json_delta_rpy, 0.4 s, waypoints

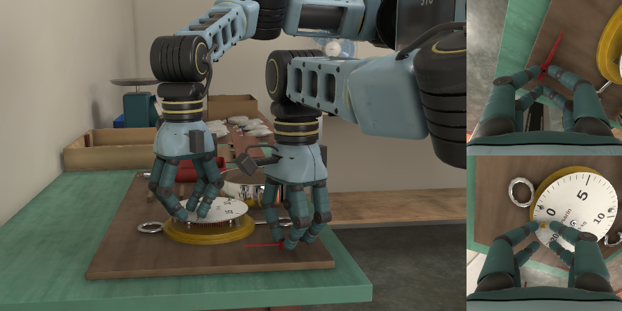R 493 54 59, 0 0 -100, -90 -44 0, 15, tips 19 -16 131, 19 15 131, -19 16 131, -19 -16 131. L 342 131 36, 0 0 -100, 42 -91 0, 8, tips 19 12 131, 19 -12 130, -19 -7 131, -19 4 131. Base. Camera 472 781 290, -7 -98 -21, -100 7 -2

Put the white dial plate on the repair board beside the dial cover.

{"right": {"position": {"x": 0.0, "y": 0.1, "z": 0.0}, "rotation": {"roll": 0.2, "pitch": -0.1, "yaw": 0.5}, "grip": 0.01, "thumb": {"thumb_x": 0.0, "thumb_y": 8.2, "thumb_z": 0.1}, "index": {"index_x": 0.0, "index_y": -7.7, "index_z": 0.1}, "middle": {"middle_x": 0.0, "middle_y": -7.1, "middle_z": 0.0}, "ring": {"ring_x": 0.0, "ring_y": 6.1, "ring_z": 0.0}}, "left": {"position": {"x": 0.0, "y": 0.1, "z": 0.0}, "rotation": {"roll": 0.1, "pitch": 0.0, "yaw": 0.0}, "grip": 0.00, "thumb": {"thumb_x": 0.0, "thumb_y": -8.2, "thumb_z": -3.3}, "index": {"index_x": 0.0, "index_y": 12.0, "index_z": -5.0}, "middle": {"middle_x": 0.0, "middle_y": 12.3, "middle_z": -6.2}, "ring": {"ring_x": 0.0, "ring_y": -12.8, "ring_z": -6.9}}, "base": {"forward": -0.2, "left": -0.1, "turn_left": 0.0}}
